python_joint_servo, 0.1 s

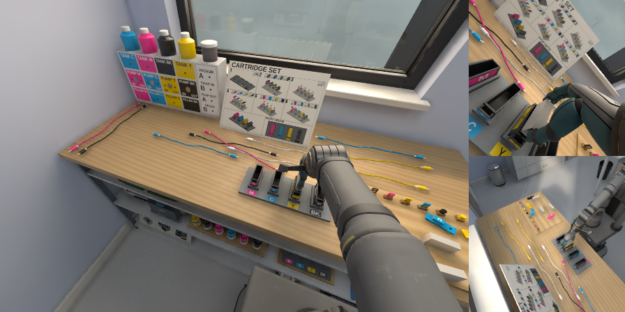R joints 25 -19 40 125 3 34 16, 419 118 96, 0 0 -100, 100 0 0, 57, tips 14 3 105, 20 73 106, 5 73 105. Torso joints 379. Base. Camera 14 188 552, 65 25 -72, 36 -93 0
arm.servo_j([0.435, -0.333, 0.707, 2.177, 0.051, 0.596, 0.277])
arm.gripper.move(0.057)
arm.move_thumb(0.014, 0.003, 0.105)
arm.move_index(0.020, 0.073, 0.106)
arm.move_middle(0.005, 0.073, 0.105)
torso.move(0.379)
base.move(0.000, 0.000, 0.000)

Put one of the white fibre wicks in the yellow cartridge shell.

arm.servo_j([0.447, -0.329, 0.728, 2.197, 0.033, 0.561, 0.297])
arm.gripper.move(0.042)
arm.move_thumb(0.015, 0.020, 0.104)
arm.move_index(0.019, 0.064, 0.105)
arm.move_middle(0.005, 0.065, 0.104)
